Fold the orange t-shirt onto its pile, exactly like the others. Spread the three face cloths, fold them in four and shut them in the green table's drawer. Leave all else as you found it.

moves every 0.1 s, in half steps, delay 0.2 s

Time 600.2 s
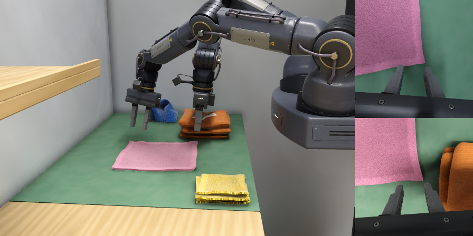C515 R513589558488599500508501600036e540476610 L462589564480598493408484535034e521501513

R501490497499500498500 L500490494497530499500
R502492495 L500490494497530499500
R502492495499502498500 L500490496497532497500e492502486
R502492495 L500492496497534497500e491504484
R500492496 L500492494495534498500
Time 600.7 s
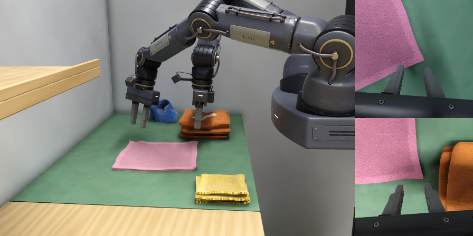C515 R513587557490599501509500600036e541475610 L462587564480598495420487559034e520499511

R500492496501500497500 L501492493496534500500
R502492495 L502492495496534500500
R502494495 L501492493496536500500
R502494495499502498500 L502494495495536498500
R502494495 L500492496497534497500
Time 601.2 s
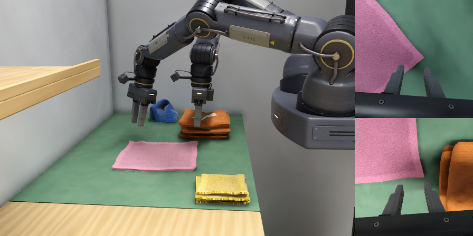C515 R513585556492600501510500599036e541474609 L462585563480598497442491581034e519497507

R503494497 L500494494497534499500
R502494495 L500494494496532500500
R502494495 L501494493496532500500
R500494496501500497500 L502494495496530500500
L500494494497528499500
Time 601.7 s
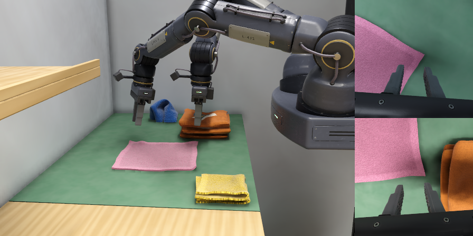C515 R513584556493600500511500599036e541473609 L461584562481598499471495596034e517497505

R500496496 L500496496497526499500
R502496495500502500500 L500496496497522499500
L503496497497520499500
R501496497 L502496495497518499500
R501496497 L500496496498516501500
